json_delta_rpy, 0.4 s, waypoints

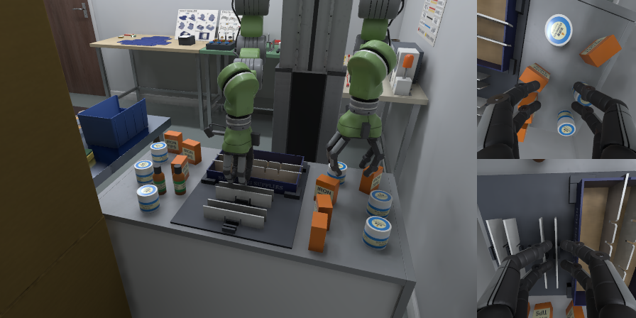R 550 -102 59, 0 0 -100, -100 0 0, 12, tips 19 -14 147, 18 14 146, -18 14 147, -18 -14 147. L 501 173 109, 0 0 -100, -27 96 0, 52, tips 18 34 146, 18 -34 146, -18 -34 146, -18 34 147. Base. Camera 1230 110 522, -83 -26 -50, -30 96 -1

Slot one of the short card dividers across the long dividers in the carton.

{"right": {"position": {"x": -0.1, "y": 0.1, "z": -11.7}, "grip": 0.10, "thumb": {"thumb_x": 0.0, "thumb_y": -0.2, "thumb_z": 0.1}, "index": {"index_x": 0.0, "index_y": 0.4, "index_z": 0.1}, "middle": {"middle_x": 0.0, "middle_y": 0.4, "middle_z": 0.1}, "ring": {"ring_x": 0.0, "ring_y": -0.4, "ring_z": 0.1}}, "left": {"position": {"x": -0.2, "y": 0.0, "z": 0.2}, "index": {"index_x": 0.0, "index_y": 0.1, "index_z": 0.1}, "middle": {"middle_x": 0.0, "middle_y": 0.1, "middle_z": 0.1}, "ring": {"ring_x": 0.0, "ring_y": -0.2, "ring_z": -0.4}}, "base": {"forward": 0.0, "left": -0.1, "turn_left": 0.0}}
